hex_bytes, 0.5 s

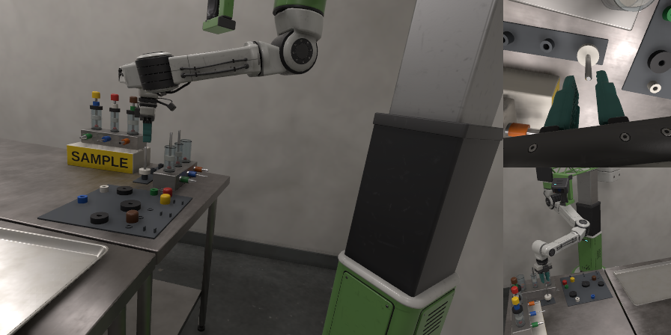R -383 200 1060, 0 100 0, 28 0 -96, 24. Base. Camera 373, 3 24 97, 99 -12 0

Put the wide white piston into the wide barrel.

7CE80482E7FB80C7B9BEA800800800
